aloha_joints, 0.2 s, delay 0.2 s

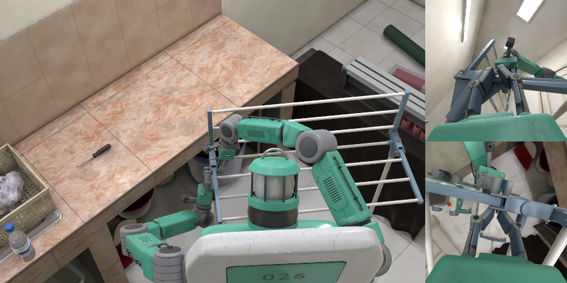R joints 116 -16 46 62 -24 -58 135, 512 132 152, -12 23 -97, 99 6 -11, 7. L joints 43 30 93 78 64 -97 35, 507 181 145, 35 -15 92, -94 -6 35, 8. Torso joints 232. Base. Camera -669 139 1821, 62 1 -79, -3 -100 -4
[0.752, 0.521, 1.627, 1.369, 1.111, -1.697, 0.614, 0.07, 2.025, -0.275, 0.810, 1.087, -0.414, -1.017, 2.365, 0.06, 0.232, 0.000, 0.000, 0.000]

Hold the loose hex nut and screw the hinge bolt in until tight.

[0.801, 0.417, 1.627, 1.119, 0.974, -1.880, 0.674, 0.05, 2.024, -0.275, 0.811, 1.085, -0.412, -1.018, 2.364, 0.05, 0.232, 0.000, 0.000, 0.000]
